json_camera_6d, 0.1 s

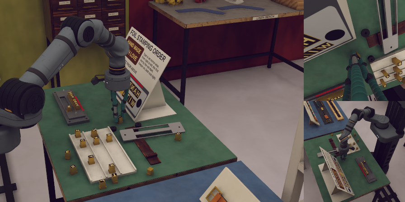R -138 64 1670, -2 89 46, 67 35 -65, 21. Base. Camera 853, 2 -88 -47
{"arm": {"position": [-0.138, 0.064, 1.670], "rotation": [0.742, -0.291, 0.604, 0.670, 0.354, -0.652], "gripper": 0.021}, "base": [0.000, 0.000, 0.000]}

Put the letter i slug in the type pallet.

{"arm": {"position": [-0.140, 0.061, 1.669], "rotation": [0.742, -0.292, 0.604, 0.670, 0.354, -0.652], "gripper": 0.015}, "base": [0.000, 0.000, 0.000]}
